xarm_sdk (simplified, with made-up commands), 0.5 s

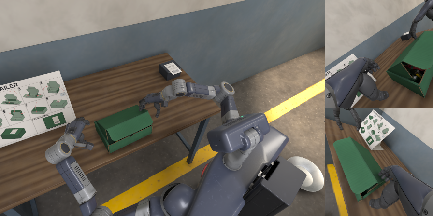R 517 -78 159, -1 15 -99, 93 36 5, 76, tips 15 3 124, 21 97 124, 4 92 125, -12 90 122, -27 88 109. L 617 241 175, 19 -38 -91, -66 63 -41, 70, tips 15 -4 124, 21 -89 126, 4 -89 125, -13 -90 122, -28 -92 108. Base. Camera -4 489 1085, 40 -52 -75, -72 -69 9
right.set_servo_cartesian([517.4, -77.6, 159.5, 177.2, -8.0, 111.5])
right.set_gripper_position(675)
right.move_thumb(14.8, 3.1, 124.3)
right.move_index(20.6, 96.5, 124.5)
right.move_middle(3.7, 92.2, 125.0)
right.move_ring(-12.5, 89.9, 121.8)
right.move_little(-27.2, 88.4, 108.9)
left.set_servo_cartesian([617.3, 241.2, 174.9, -155.9, -7.4, -137.1])
left.set_gripper_position(621)
left.move_thumb(14.7, -3.9, 124.3)
left.move_index(20.9, -89.1, 125.5)
left.move_middle(4.0, -89.0, 125.4)
left.move_ring(-12.6, -89.6, 122.0)
left.move_little(-27.6, -91.8, 108.3)
base.move(0.0, 0.0, 0.0)

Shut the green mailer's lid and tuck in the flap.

right.set_servo_cartesian([507.3, -44.5, 175.9, 188.7, -3.5, 100.9])
right.set_gripper_position(609)
right.move_thumb(14.8, 3.8, 124.3)
right.move_index(21.5, 88.7, 125.6)
right.move_middle(4.2, 88.1, 125.5)
right.move_ring(-12.4, 90.2, 121.8)
left.set_servo_cartesian([614.8, 286.2, 188.5, -159.7, -5.0, -136.5])
left.set_gripper_position(627)
left.move_thumb(14.8, -3.6, 124.4)
left.move_index(20.8, -89.5, 125.3)
left.move_middle(4.1, -89.2, 125.5)
left.move_ring(-12.6, -89.9, 122.0)
left.move_little(-27.8, -91.7, 108.3)
base.move(-0.1, 0.0, 0.0)
